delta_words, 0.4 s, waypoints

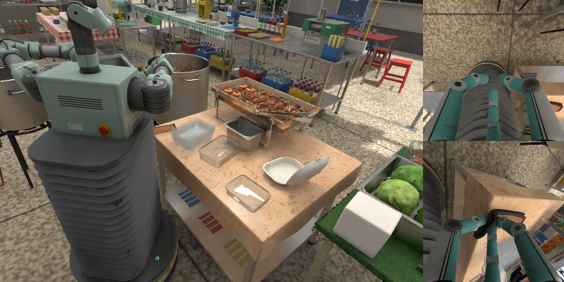R -302 722 1164, 55 80 25, 73 -60 33, 5, tips 0 -21 146, 7 1 148, -4 -1 148. L -627 578 1214, 0 100 0, 37 0 93, 22, tips 0 19 147, 16 -10 146, -16 -10 147. Camera 1449, 3 56 83, 100 -5 0

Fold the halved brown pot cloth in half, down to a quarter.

R right 1 up 6 tipnear 1 tipleft 3 open 17t500520490i471486476m530486475 L close 1t500501500i500500500m500500500
